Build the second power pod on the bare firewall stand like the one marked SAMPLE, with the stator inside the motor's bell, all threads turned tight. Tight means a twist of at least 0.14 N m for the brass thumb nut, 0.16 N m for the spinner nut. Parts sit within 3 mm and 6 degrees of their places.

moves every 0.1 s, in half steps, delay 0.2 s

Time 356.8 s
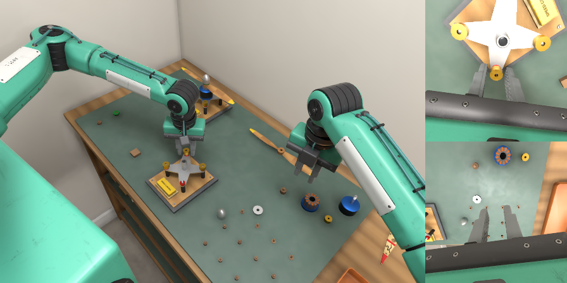C548 R557640352500600500578500437025e584603265 L483672396500600500401500488028e397604427

L498498499500430500500
L498498499500472500500
hold
hold
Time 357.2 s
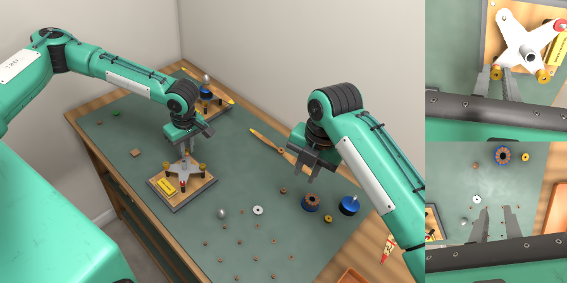C548 R557640352500600500578500437025e584603265 L483672396500600499426500433019e396605427

hold
L498500499501546498500
L498500499501592498500e504490500
L498500499500614500500
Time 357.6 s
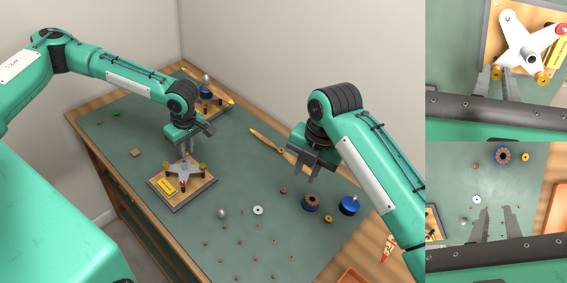C548 R557640352500600500578500437025e584603265 L483672396500600500419500441019e396605427

L498498499500614500500
L498498499500616500500e504492500
L498498499500616500500
L498498499500616500500
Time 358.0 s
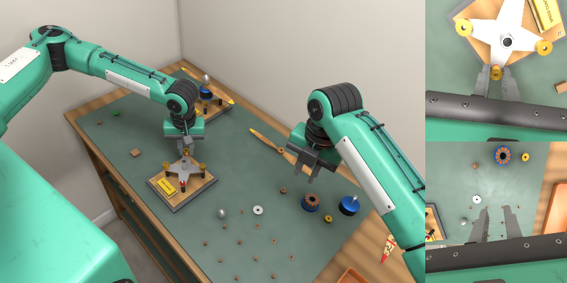C548 R557640352500600500578500437025e584603265 L483672396500600500402500518019e397603427

L498498499500614500500e502492501
L498498499500614500500
L498498499500614500500
L498498499500616500500e504492500
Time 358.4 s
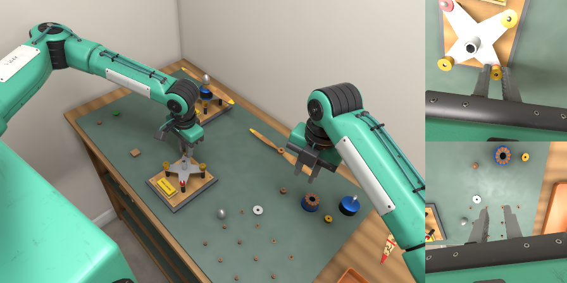C548 R557640352500600500578500437025e584603265 L483672396500600500446500584019e397601427

L498498499500616500500
L498498499500616500500e504490500
L498498499500616500500
L497498501500616500500
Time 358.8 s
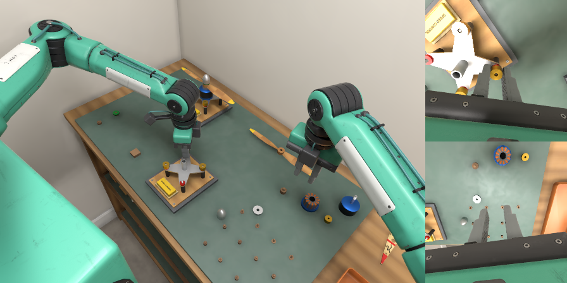C548 R557640352500600500578500437025e584603265 L483672396500600500526500597019e397600427

L497498501500614500500e504492500
L497498501500614500500
L497498501500616500500
L497498501500616500500e500494500
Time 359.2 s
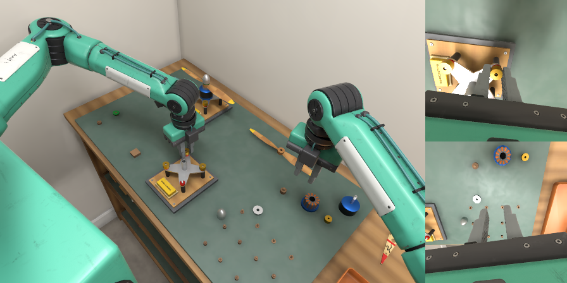C548 R557640352500600500578500437025e584604266 L483672396500600500588500547019e398598427

L497498501500614500500
L497498501500614500500
L497498501500616500500e504494500
L497498501500616500500
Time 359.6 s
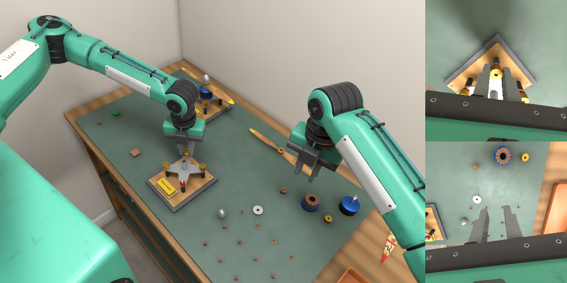C548 R557640352500600500578500437025e584603265 L483672396500600500594500467019e398597427

L497498501500614500500
L497498501500614500500e504496500
L498498499500608500510
L498498499500570500500
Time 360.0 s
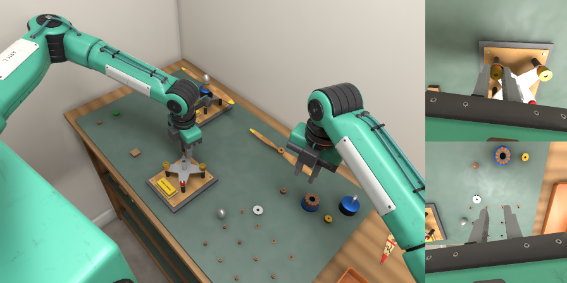C548 R558640352500600500578500437025e584603265 L483672396500600500540500408019e398596427

L498498499500528500500
L498498499
hold
L498498499
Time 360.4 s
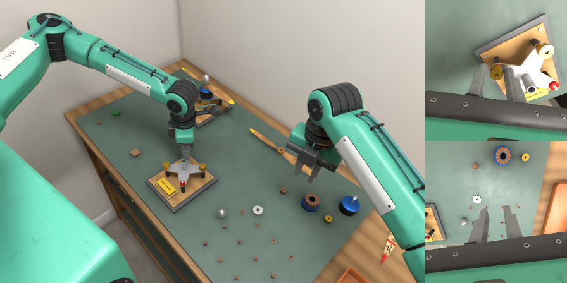C548 R557640352500600500578500437025e584603265 L483672396500600500509500400029e398596427

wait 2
L498498499500454500500
L498498499500408500500e502504501
L498498499501386498500
L498498499501386498500e502502501
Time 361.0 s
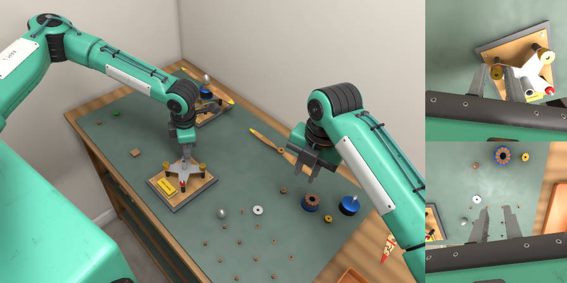C548 R557640352500600500578500437025e584603265 L483672396500600500540500408029e398596427

L498498499500386500500
L498500499500386500500
L499500497500384500500e504504500
L496500498500384500500
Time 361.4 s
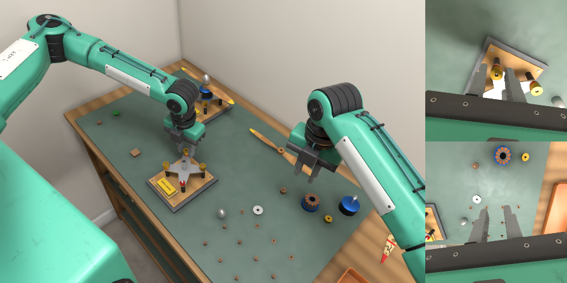C548 R557640352500600500578500437025e584603265 L483672396501600500594499466029e398597427

L498498499500384500500
L498498499500386500500
L498498499500386500500e503508499
L498498499500384500500
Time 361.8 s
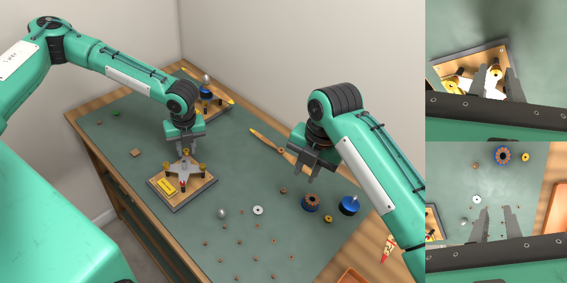C548 R557640352500600500578500437025e584604265 L483672396501600500589500546029e398599427

L498498499500384500500e503506499
L496500498500384500500
L498498499500386500500e500506500
L496498498500386500500
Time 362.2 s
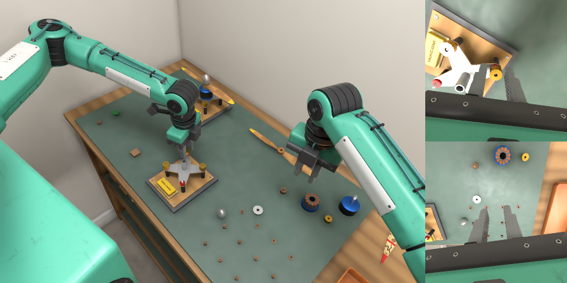C548 R557640352500600500578500437025e584603265 L483672396500600500526500597029e397600427

L498498499500384500500
L498498499500384500500e503508499
L498500499500384500500
L498498499500386500500e503508499
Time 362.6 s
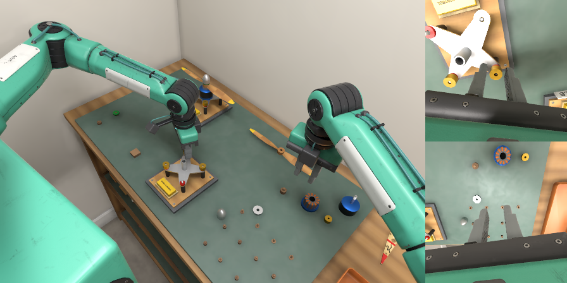C548 R557640352500600500578500437025e584603265 L483672396500600500447500585029e397601427

L496498498500386500500
L498498499500384500500e500506500
L499498497500384500500
L498498499500384500500
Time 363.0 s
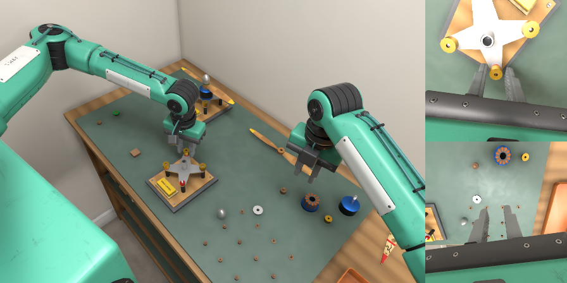C548 R557640352500600500578500437025e584603265 L483672396500600500402500519029e397603427

L498498499501384498500e498512499
L498500499501392498500
L499498497500432500500
L496498498500474500500
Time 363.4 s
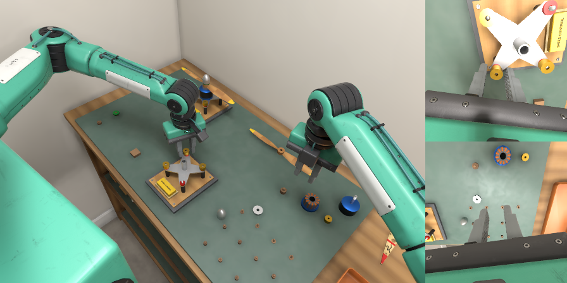C548 R557640352500600500578500437025e584603265 L483672396501600500419501442029e396605427

L498498499
L498500499500500500471
hold
hold
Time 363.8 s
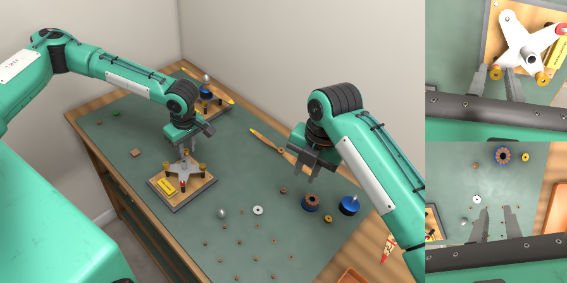C548 R557640352500600500578500437025e584603265 L483672396501600500426500432023e396606427

L498498499
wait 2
L498498499500546500500e504494500
L498498499500592500500
L498498499500612500500e506486501
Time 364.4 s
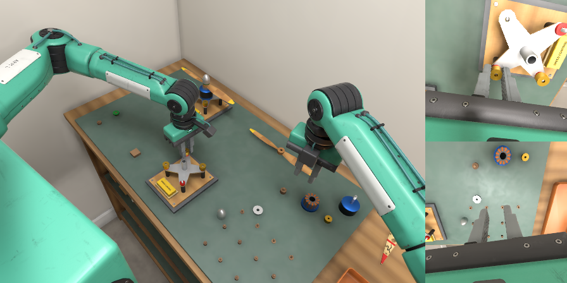C548 R557640352500600500578500437025e584603265 L483672396500600500425500434017e396605427

L498498499500614500500
L498498499500616500500
L498498499500616500500e504490500
L498498499500614500500
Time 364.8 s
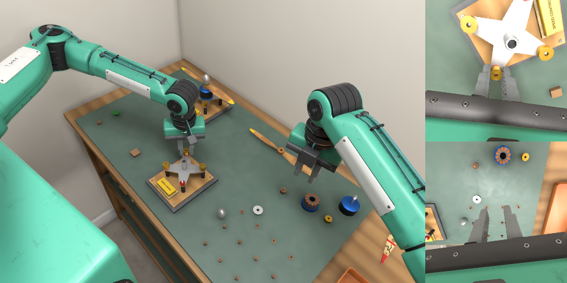C548 R557640352500600500578500437025e584604266 L483672396500600500400500508017e397603427

L498498499500614500500
L498498499500616500500e504492500
L498498499500616500500
L498498499500616500500
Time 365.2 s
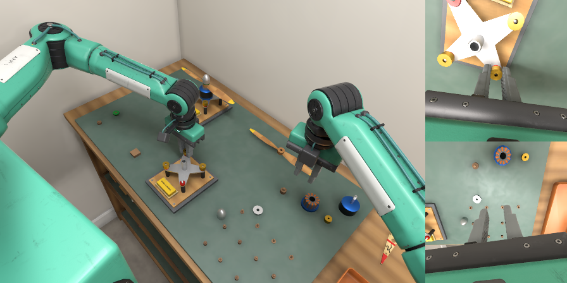C548 R557640352500600500578500437025e584603265 L483672396500600500438500579017e397601427

L498498499500616500500e504492500
L498498499500616500500
L498498499500614500500
L498498499500614500500e503498499
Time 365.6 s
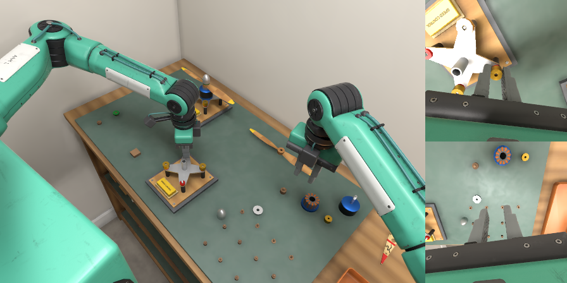C548 R557640352500600500578500437025e584604266 L483672396500600500516500599017e397599427

L498498499500616500500
L498498499500616500500e504488500
L498498499500614500500
L498498499500616500500
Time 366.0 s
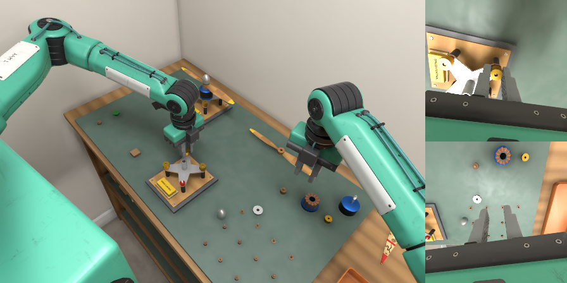C548 R557640352500600500578500437025e584603265 L483672396501600500583499555017e398598427

L498498499500616500500
L498496499500616500500e504492500
L498496499500614500500
L498496499500614500500
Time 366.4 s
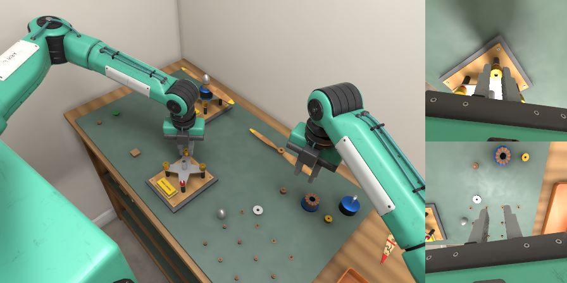C548 R557640352500600500578500437025e584603265 L483672396501600500597499476017e398597427

L498496499500616500500e504498500
L498496499500616500500
L498496499500608500511e505494498
L498496499500570500500
